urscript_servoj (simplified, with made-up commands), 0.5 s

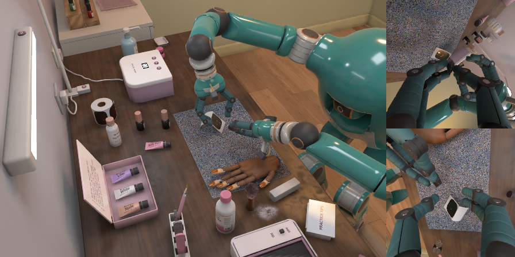R joints 139 77 -80 90 -61 97 -107, 547 -213 107, -10 20 -98, 89 -42 -18, 43, tips 0 -31 145, 12 29 146, -12 29 146. L joints 115 51 -65 108 -90 30 42, 521 -154 87, 11 -91 -39, 73 -19 65, 6, tips 0 13 145, 12 -13 147, -12 -8 145. Torso joints 213. Camera 1111 417 818, -44 -60 -67, -77 63 -5
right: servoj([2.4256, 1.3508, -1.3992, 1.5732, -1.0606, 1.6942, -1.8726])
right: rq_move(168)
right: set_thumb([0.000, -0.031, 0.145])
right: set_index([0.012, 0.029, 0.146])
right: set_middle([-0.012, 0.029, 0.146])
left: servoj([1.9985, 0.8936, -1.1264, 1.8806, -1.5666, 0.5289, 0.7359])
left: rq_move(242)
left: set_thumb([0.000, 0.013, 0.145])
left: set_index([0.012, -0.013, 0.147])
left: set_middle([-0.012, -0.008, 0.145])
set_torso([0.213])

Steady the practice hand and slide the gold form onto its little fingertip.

right: servoj([2.5000, 1.3172, -1.4758, 1.5668, -1.0700, 1.6579, -1.2202])
right: rq_move(87)
right: set_thumb([0.000, -0.051, 0.145])
right: set_index([0.012, 0.049, 0.146])
right: set_middle([-0.012, 0.049, 0.146])
left: servoj([1.9719, 1.0197, -1.0479, 1.9199, -1.3580, 0.6123, 0.8119])
left: rq_move(255)
left: set_thumb([0.000, 0.011, 0.144])
left: set_index([0.012, -0.007, 0.145])
left: set_middle([-0.012, -0.009, 0.145])
set_torso([0.212])
